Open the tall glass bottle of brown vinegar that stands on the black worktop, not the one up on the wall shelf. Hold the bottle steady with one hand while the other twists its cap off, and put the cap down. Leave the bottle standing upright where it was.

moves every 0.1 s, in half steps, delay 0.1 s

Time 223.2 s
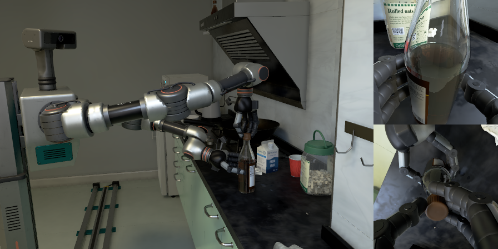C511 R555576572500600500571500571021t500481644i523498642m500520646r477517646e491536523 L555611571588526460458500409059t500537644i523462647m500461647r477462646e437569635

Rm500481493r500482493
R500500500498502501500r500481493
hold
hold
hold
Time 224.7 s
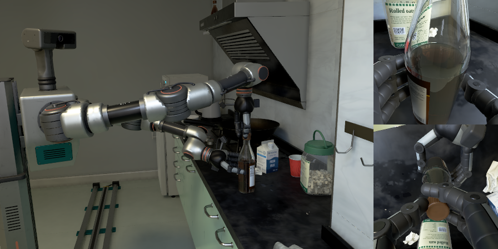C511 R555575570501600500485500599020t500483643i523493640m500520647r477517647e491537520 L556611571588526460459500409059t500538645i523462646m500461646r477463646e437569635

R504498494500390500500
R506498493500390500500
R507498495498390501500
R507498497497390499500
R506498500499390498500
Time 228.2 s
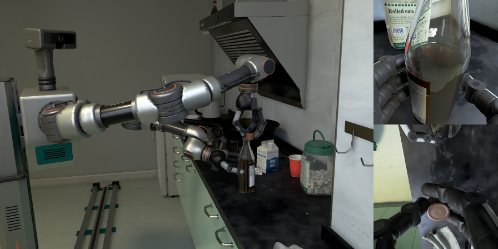C511 R555570540500600500599500517020t500483643i523493640m500520647r477517647e489534498 L555611571588526460458500409059t500538645i523463646m500461646r477462646e437569635

R496602439
R499616466
R498622479
R497622484
R499614487
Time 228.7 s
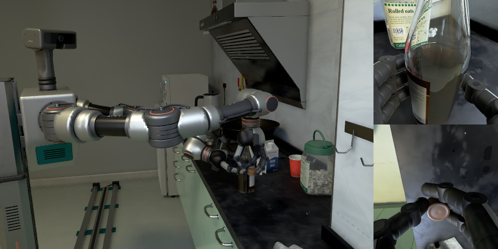C511 R554603527500600500599500517020t500483643i523493640m500520647r477517647e485551481 L555611571588526460458500409059t500538645i523463646m500461646r477462646e437569635

R500600489t500523489m500479492
R500586494
R498572496
R499558498
R499544498499500498500
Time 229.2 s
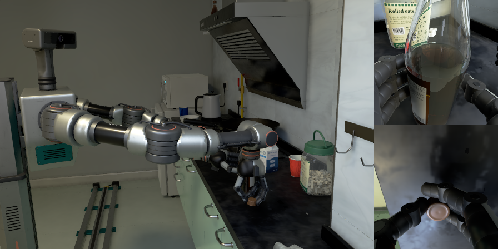C511 R554624526499600500599501517020t500483643i523493640m500520647r477517647e484559481 L555611571588526460458500409059t500538645i523463646m500461646r477462646e437569635

R500530500
R500518500
R500508500
hold
hold
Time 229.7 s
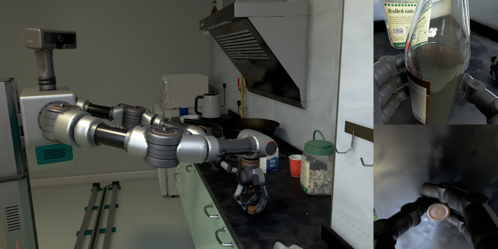C511 R554630526500600499599500517020t500483643i523493640m500520647r477517647e484562481 L555611571588526460458500409059t500538645i523463646m500461646r477462646e437569635

Rt500517492m500484494r500484493 Lt500474493i500514498m500514498r500515498
Rt500506498m500494498r500494498 L498500501t500491499i500505500m500505500r500505500
Rt500499500i500501500m500501500r500501500 Lt500501500i500499500m500499500r500499500
Rt500499500i500502500m500501500r500501500 L496500502t500501500i500499500m500499500r500499500
Rt500499500m500502500r500502500 Lt500502500i500499500m500499500r500499500
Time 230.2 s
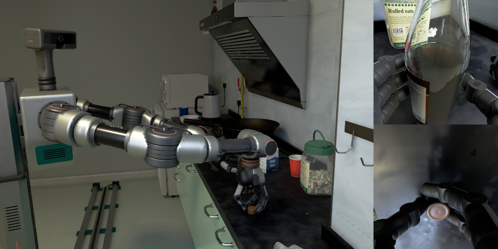C511 R554630525500600499599500517023t500481644i523493639m500522647r477519647e484562481 L555611571588526460458500409062t500539645i523461647m500459647r477460647e437569636

Rt500498500i500503501m500502500r500502500 L496500502t500502500i500499500m500498500r500498500
R500498500t500494500i500509502m500505500r500505500 L496500502t500506500i500495500m500495500r500495500
R500494500t500486501i500523505m500511500r500511500 L493500503t500512500i500489499m500490500r500490500
R500482500t500482501i500529506m500514500r500514500 L482502508t500516500i500483499m500486500r500486500
R498466501t500480501i500531505m500516500r500516500 L469502515t500517500i500484500m500484500r500484500
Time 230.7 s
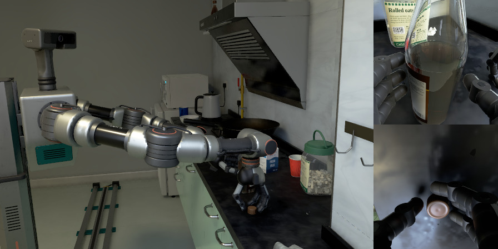C511 R554629525500600499599500517040t500472644i523508643m500530647r477527647e484562481 L553612571588526460458500409078t500547645i523452647m500452647r477453647e436572639

R496442500t500487500i500524502m500510499r500511499 L450498525i500490500m500490500
R489422500t500494500i500517500m500504499 L430494534
R476410499i500510500m500499500 L415486540
R460408497m500499500 L407482541
R448420496 L412480539
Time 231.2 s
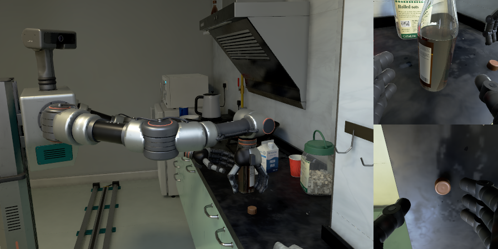C511 R550610525501600499599499517065t500458645i523539646m500541647r477540647e483555477 L536610580588526460459500409103t500561645i523440647m500440647r477440647e427587660

R444436495 L424480532
R455458497 L445484523
R469476498 L463490516
R482490499 L483496507
L496500500500500500500
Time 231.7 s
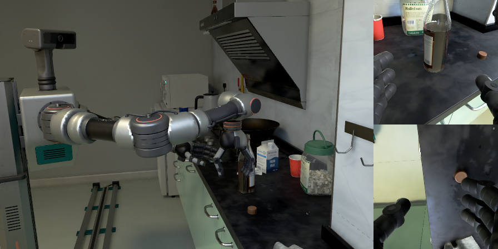C511 R538597525501600499599499517065t500458645i523540647m500541646r477540646e478550468 L520605587588526460459500409104t500562645i523440647m500440647r477440647e417594676

hold
hold
hold
hold
hold
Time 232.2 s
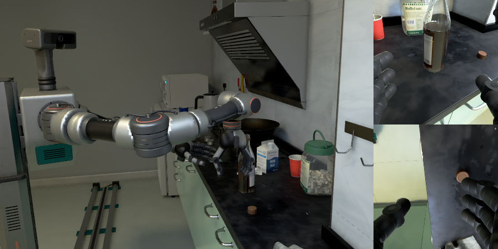C511 R538597525500600499599500517065t500458645i523540647m500541646r477540646e478550468 L519605587588525460459500409104t500562645i523440647m500440647r477440647e417594677

hold
hold
hold
hold
hold
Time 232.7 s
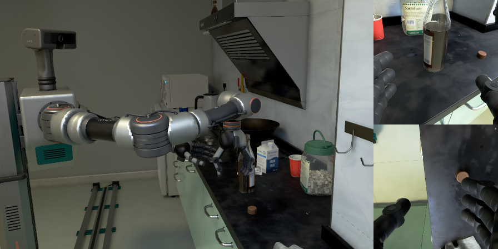C511 R538597524500600499599500517065t500458645i523540647m500541646r477540646e478550468 L520605587588525460459500409104t500562645i523440647m500440647r477440647e417594677

done
